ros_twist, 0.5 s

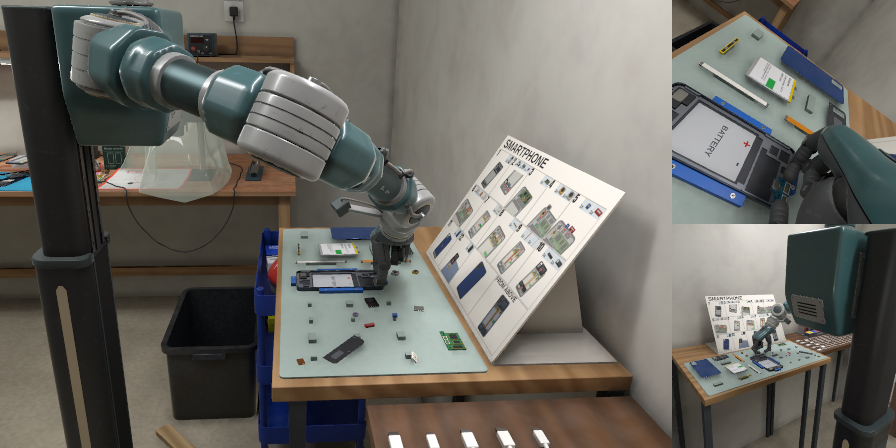R 474 -65 868, -5 1 -100, 7 100 0, 9, tips 18 29 107, 18 64 108, 6 43 65, -10 41 59, -21 41 53. Base. Camera 308 -979 1306, 9 94 -33, 100 -8 2

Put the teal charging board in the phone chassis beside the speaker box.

twist: {linear: {x: -0.214, y: 0.028, z: -0.005}, angular: {x: 0.00, y: 0.00, z: 0.10}}
gripper: {position: 0.000}
thumb: {thumb_x: 0.000, thumb_y: 0.000, thumb_z: 0.000}
index: {index_x: 0.000, index_y: 0.000, index_z: 0.000}
middle: {middle_x: 0.000, middle_y: 0.002, middle_z: -0.001}
ring: {ring_x: 0.000, ring_y: 0.000, ring_z: 0.000}
little: {little_x: 0.000, little_y: 0.000, little_z: 0.000}
cmd_vel: {linear: {x: 0.000, y: 0.000}, angular: {z: 0.000}}
